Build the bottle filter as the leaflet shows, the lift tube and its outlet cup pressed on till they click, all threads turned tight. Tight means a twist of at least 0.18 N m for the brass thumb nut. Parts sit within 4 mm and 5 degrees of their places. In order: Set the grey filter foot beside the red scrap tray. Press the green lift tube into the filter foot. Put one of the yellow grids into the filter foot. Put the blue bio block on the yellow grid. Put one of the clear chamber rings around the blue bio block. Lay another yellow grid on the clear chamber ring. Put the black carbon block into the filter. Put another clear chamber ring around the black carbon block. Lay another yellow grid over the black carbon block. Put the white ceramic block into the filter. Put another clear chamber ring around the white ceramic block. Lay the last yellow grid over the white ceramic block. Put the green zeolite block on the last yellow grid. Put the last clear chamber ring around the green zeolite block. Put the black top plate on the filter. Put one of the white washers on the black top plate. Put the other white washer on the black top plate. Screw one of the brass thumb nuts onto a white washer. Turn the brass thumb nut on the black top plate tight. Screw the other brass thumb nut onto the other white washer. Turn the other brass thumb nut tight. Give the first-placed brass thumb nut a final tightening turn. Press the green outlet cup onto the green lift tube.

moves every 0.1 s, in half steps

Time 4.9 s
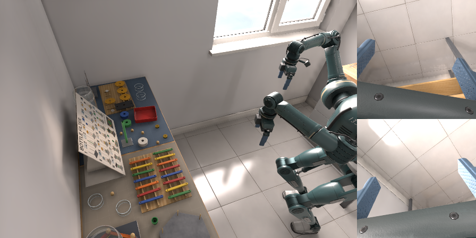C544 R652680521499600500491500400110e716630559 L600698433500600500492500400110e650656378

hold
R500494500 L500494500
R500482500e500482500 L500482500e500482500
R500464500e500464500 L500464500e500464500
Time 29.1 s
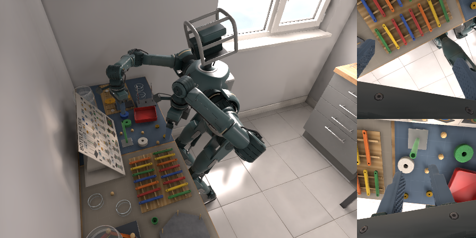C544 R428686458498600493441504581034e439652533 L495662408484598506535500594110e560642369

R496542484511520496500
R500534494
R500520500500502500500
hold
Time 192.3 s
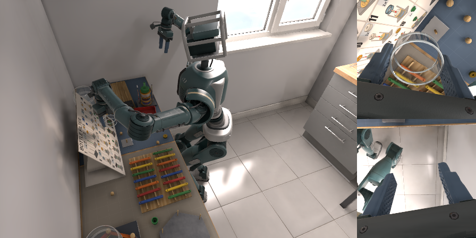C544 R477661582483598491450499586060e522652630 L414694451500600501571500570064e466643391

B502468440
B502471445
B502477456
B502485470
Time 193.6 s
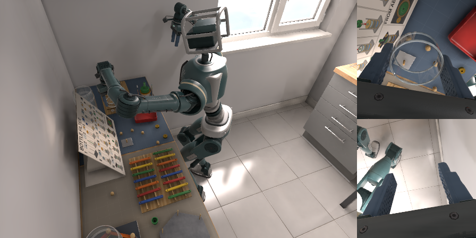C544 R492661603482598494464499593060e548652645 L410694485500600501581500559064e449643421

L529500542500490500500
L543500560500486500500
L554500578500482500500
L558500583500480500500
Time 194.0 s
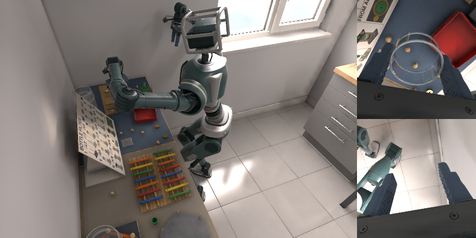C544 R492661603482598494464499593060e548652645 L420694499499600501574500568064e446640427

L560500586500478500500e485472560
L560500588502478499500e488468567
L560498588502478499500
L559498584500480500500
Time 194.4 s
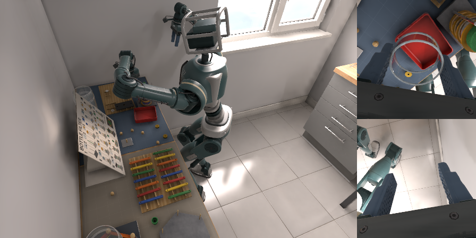C544 R492661603482598494464499593060e548652645 L432694517500600501562500578064e443635441

L557500579500482500500
L549500571500482500500
L536500553502486499500
L521500531502492499500
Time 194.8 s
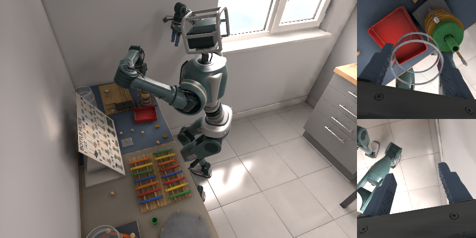C544 R492661603482598494464499593060e548652645 L442694530500600501553500585064e442631455

L510500513
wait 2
L500500500
L501500502
L502502510
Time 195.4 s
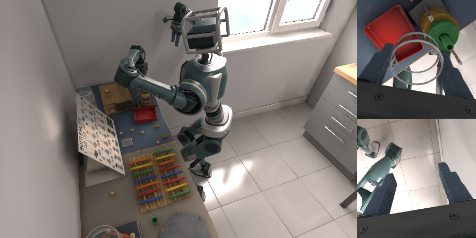C544 R492661603482598494464499593060e548652645 L442694531500600501553499585064e442631456

L504502522
L510506541
L515508554
L513506549
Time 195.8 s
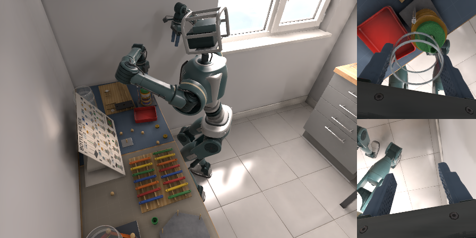C544 R492661603482598494464499593060e548652645 L444695539500600501553499585064e442631464

L509506533
L504512516
L501522504
L500536500
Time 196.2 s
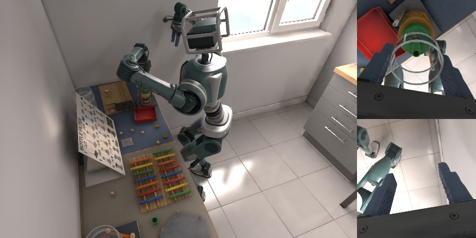C544 R492661603482598494464499593060e548652645 L445697543500600501553499585064e442632469

L500548500e494512507
L500544500
L500530500
L500514500
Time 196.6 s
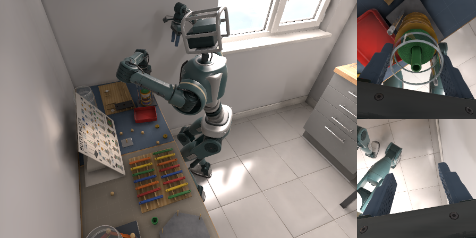C544 R492661603482598494464499593060e548652645 L445706543500600501553499585064e441635470

hold
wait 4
L499498498
hold
hold
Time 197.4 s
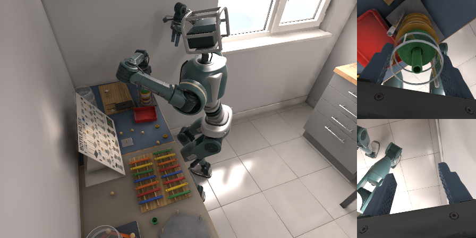C544 R492661603482598494464499593060e548652645 L445706543500600501553499585064e440635470

hold
L500508500
L501516502
L501524502
L498526501
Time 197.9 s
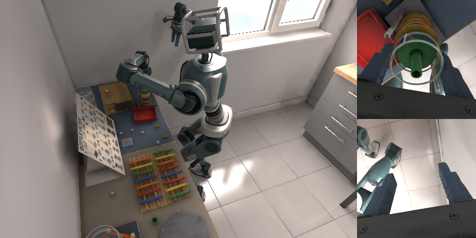C544 R492661603482598494464499593060e548652645 L445709543500600501553499585064e440636470

L500526500
L500522500
L500514500
hold
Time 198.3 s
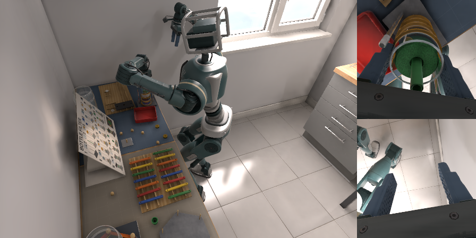C544 R492661603482598494464499593060e548652645 L445713543500600501553499585064e439638471

hold
hold
L500500500498500501510
hold
hold
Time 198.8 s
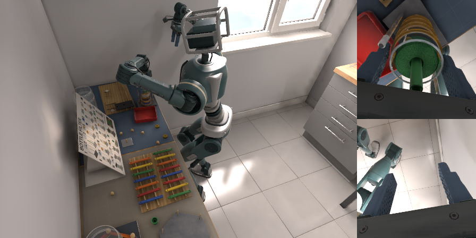C544 R492661603482598494464499593060e548652645 L445714543500600500553500585074e439638471

hold
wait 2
L500486500
L500470500
L500446500
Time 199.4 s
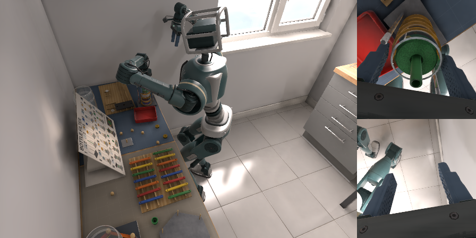C544 R492661603482598494464499593060e548652645 L445711543500600500553500585074e440637471

L500424500
L498408501500498500500
L496410500500496500510
L481450495500484500500
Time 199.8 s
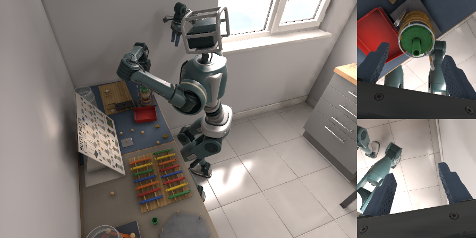C544 R492661603482598494464499593060e548652645 L445693543499600500552500586078e443630469

L464498490500472500500
L453534489500464500500
L451548489500462500500
L451554489500462500500
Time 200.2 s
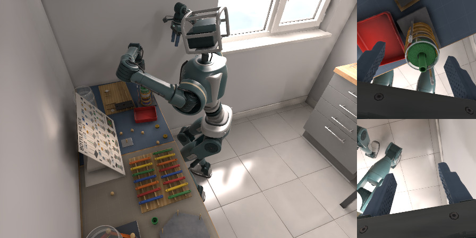C544 R492661603482598494464499593060e548652645 L436697541500600500530500595084e442632467

L448554488500462500500
L450556487500464500500e491520499
L450554487500464500500
L453552489500464500500
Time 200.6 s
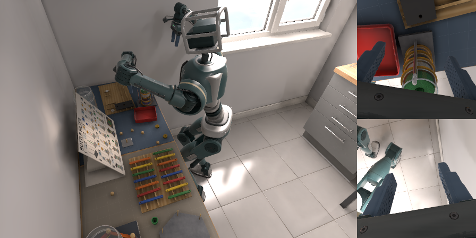C544 R492661603482598494464499593060e548652645 L426708539500600500504500600084e439637467

L451554489501462502500
L451554489501462502500
L451554489500462500500
L453556489500464500500
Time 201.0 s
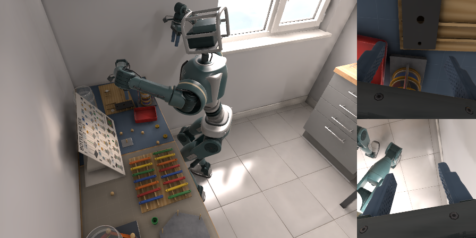C544 R492661603482598494464499593060e548652645 L415720536500600500476500597084e437643468

L457556489500468500500
L472546494500480500500
L486532497501490502500
L496516500
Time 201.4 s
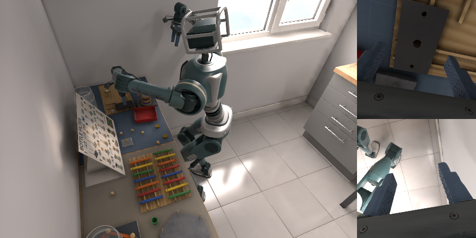C544 R492661603482598494464499593060e548652645 L409730535500600500461500592084e436649470

hold
hold
L502512499
L503524501
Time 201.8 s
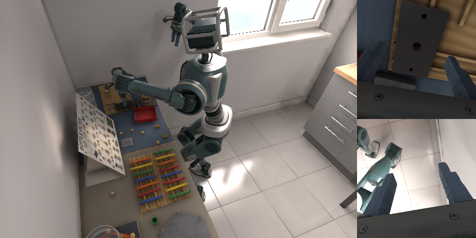C544 R492661603482598494464499593060e548652645 L409732535500600500460499592084e435650469

L503538501499498498500
L501542502
L500536500
L500524500
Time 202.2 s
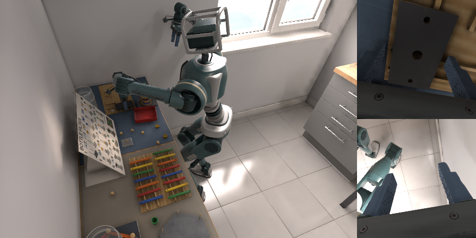C544 R492661603482598494464499593060e548652645 L409739535500600500460500591084e435655471

hold
hold
L500500500500500500480
hold
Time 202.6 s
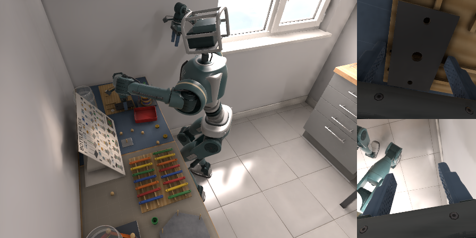C544 R492661603482598494464499593060e548652645 L409740535500600500460500591079e435655471

hold
hold
hold
hold
L500500500500500500494
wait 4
L500488500
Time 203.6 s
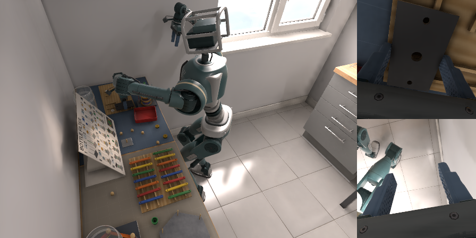C544 R492661603482598494464499593060e548652645 L409740535500600500460500591068e435655471

L500474500
L500446500
L500424500
L500406500
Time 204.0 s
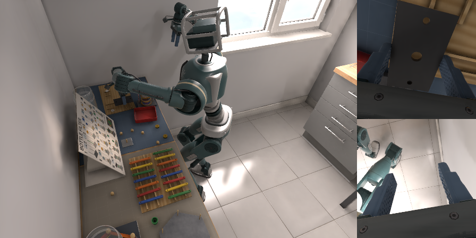C544 R492661603482598494464499593060e548652645 L409728535500600500460500591068e436650469

L503398501
L503390501500502500500e517444493
L503392501
L508394499
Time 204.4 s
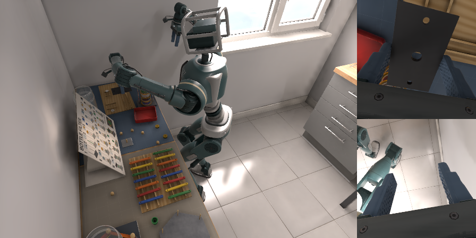C544 R492661603482598494464499593060e548652645 L410705535500600501461499592068e439639467

L518396497
L545412493500502500500
L573436489497506499500
L593464485497506499500
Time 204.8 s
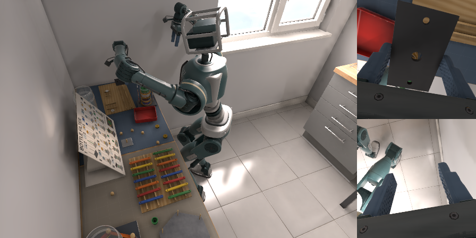C544 R492661603482598494464499593060e548652645 L421689533500600500463500593068e443629463

L601486484500504500500
L607498484500504500500
L605504483499506498500e518472476
L597514485499506498500
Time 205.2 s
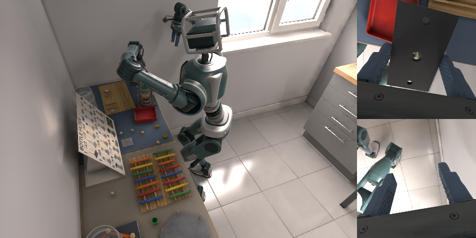C544 R492661603482598494464499593060e548652645 L443688530499600500466500594068e447623457

L583524487499506498500
L553528492
L525526497
L508518499
